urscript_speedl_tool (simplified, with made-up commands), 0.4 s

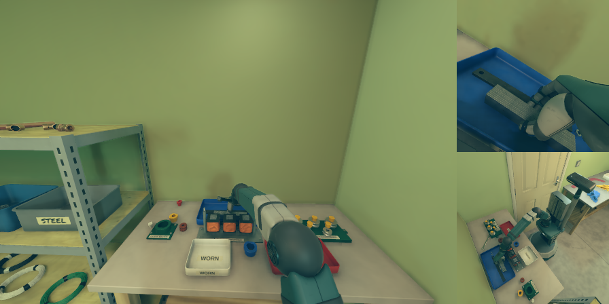R 3 534 699, -22 97 2, 7 0 100, 25, tips 15 29 124, 21 68 126, 4 68 125. Camera 1424, 0 26 96, 100 0 0

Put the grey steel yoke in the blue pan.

speedl(in_tool([0.000, 0.000, 0.000, 0.00, 0.00, 0.00]), a=5)
rq_move(138)
set_thumb([-0.003, -0.052, 0.006])
set_index([0.000, 0.040, 0.003])
set_middle([0.000, 0.037, 0.003])
